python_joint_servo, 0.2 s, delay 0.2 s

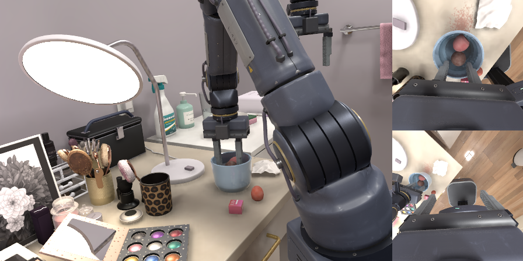R joints -44 36 -6 67 -12 90 40, 444 37 305, 0 0 -100, 0 -100 0, 110. L joints -5 22 -13 113 -22 45 -19, 408 267 79, 0 0 -100, -47 -89 0, 43. Torso joints 435. Camera -369 434 396, 96 -11 -27, -14 -98 -11
right.servo_j([-0.767, 0.630, -0.104, 1.170, -0.210, 1.568, 0.699])
right.gripper.move(0.110)
left.servo_j([-0.089, 0.392, -0.226, 1.965, -0.375, 0.787, -0.337])
left.gripper.move(0.043)
torso.move(0.435)

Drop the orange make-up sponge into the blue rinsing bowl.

left.servo_j([-0.205, 0.212, -0.216, 2.051, -0.386, 0.920, -0.162])
left.gripper.move(0.056)
